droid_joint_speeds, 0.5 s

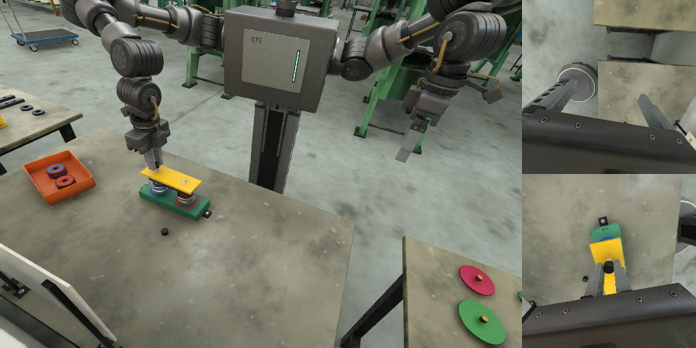R joints 109 29 -115 106 -70 11 82, 515 -224 137, 0 0 -100, -99 11 0, 18. L joints 152 45 -138 113 -77 37 -142, 440 389 338, 0 0 -100, 96 -28 0, 110. Torso joints 708. Base. Camera 981 189 612, -74 -16 -65, -29 95 10

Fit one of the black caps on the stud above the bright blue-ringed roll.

[-0.05, 0.00, -0.01, 0.00, 0.02, -0.05, 0.00, 1.00, 0.00, 0.00, 0.00, 0.00, 0.00, 0.00, 0.00, 0.00, 0.000, 0.000, 0.000, 0.000]
